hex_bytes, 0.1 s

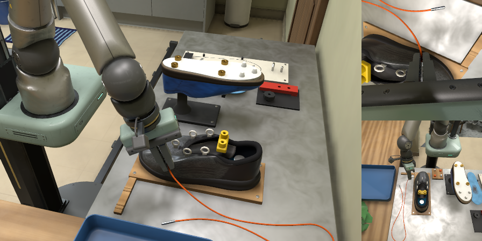R -24 545 513, 32 95 -1, -93 32 -17, 4. Camera 649, 1 64 77, 100 -1 0

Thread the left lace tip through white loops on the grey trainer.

7EA8037EE826837932FFF
